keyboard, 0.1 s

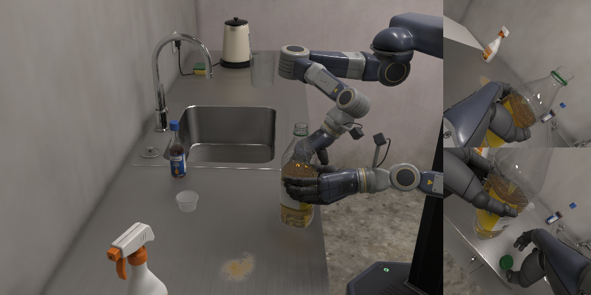R 216 670 1059, 0 100 -1, -99 0 -13, 50, tips 15 15 124, 24 81 125, 6 80 125, -10 40 66, -22 39 60. L 172 589 950, -71 17 69, 70 0 72, 74, tips 15 -4 124, 21 -93 125, 4 -93 125, -12 -92 122, -28 -89 109. Camera 729, -2 47 88, 100 4 0

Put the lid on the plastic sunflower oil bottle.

R> f1 z2 L> x15
